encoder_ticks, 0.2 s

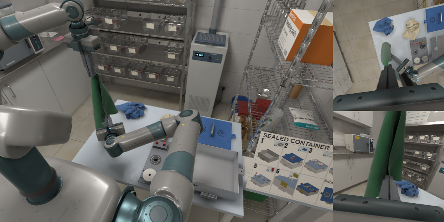R joints 81 5 -113 119 -11 -80 -76, 568 207 197, 78 59 -19, 61 -80 0, 2. L joints 125 39 -96 94 119 -104 -126, 563 224 466, 0 0 -100, -8 -100 0, 3. Torso joints 764. Base. Camera -52 -285 912, 71 19 -68, 27 -96 2
2971,2100,764,3406,1918,1142,1181,2,3472,2487,959,3121,3402,867,611,3,764,0,0,2048

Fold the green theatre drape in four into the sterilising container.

3035,2174,760,3460,1999,1267,1164,3,3466,2497,958,3133,3396,871,610,3,764,0,0,2048
